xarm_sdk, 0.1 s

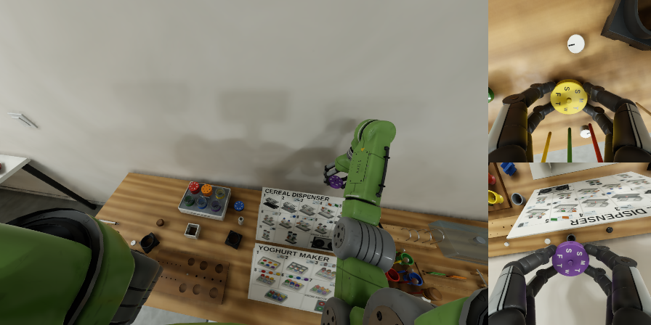R 533 -300 320, 1 0 -100, 13 99 0, 39, tips 19 -26 146, 18 29 146, -18 29 146, -18 -26 146. L 154 616 15, 0 -1 -100, -29 -96 1, 39, tips 19 27 146, 18 -29 146, -18 -30 146, -18 28 146. Base. Camera 108 14 882, 63 10 -77, 16 -99 0
right.set_servo_cartesian([533.0, -299.9, 320.4, 179.9, 0.3, 172.4])
right.set_gripper_position(262)
right.move_thumb(18.5, -25.8, 145.7)
right.move_index(18.4, 29.1, 145.8)
right.move_middle(-18.4, 28.7, 145.8)
right.move_ring(-18.4, -25.9, 145.8)
left.set_servo_cartesian([154.4, 615.8, 15.0, 179.7, -0.4, -16.8])
left.set_gripper_position(265)
left.move_thumb(18.6, 26.7, 146.1)
left.move_index(18.4, -28.6, 146.1)
left.move_middle(-18.4, -30.0, 146.3)
left.move_ring(-18.4, 28.0, 146.1)
base.move(0.0, 0.0, 0.0)

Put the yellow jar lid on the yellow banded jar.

right.set_servo_cartesian([533.0, -299.8, 320.5, 179.9, 0.3, 172.4])
right.set_gripper_position(163)
right.move_thumb(17.4, 3.9, 132.6)
right.move_index(23.4, -13.9, 124.8)
right.move_middle(-13.4, -15.3, 123.9)
right.move_ring(-13.4, 15.1, 125.8)
left.set_servo_cartesian([154.4, 616.4, 16.1, 179.7, -0.4, -16.8])
left.set_gripper_position(148)
left.move_thumb(18.4, -4.4, 132.6)
left.move_index(18.4, 15.3, 124.7)
left.move_middle(-18.4, 13.3, 125.5)
left.move_ring(-18.4, -15.5, 124.5)
base.move(0.0, 0.1, 0.0)
